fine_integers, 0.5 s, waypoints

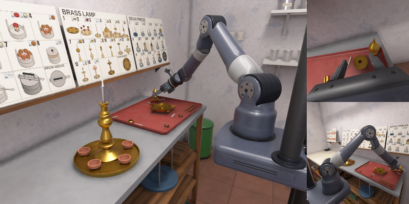R 652 -280 61, 79 9 -61, 11 -99 0, 68. Base. Camera 1 829 427, 49 -81 -31, -85 -52 0
65190,-27964,6115,-27700,-1570,-13636,6830,0,0,0

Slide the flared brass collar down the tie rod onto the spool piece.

66186,-27881,2793,-27759,-1529,-13696,6830,0,3,0
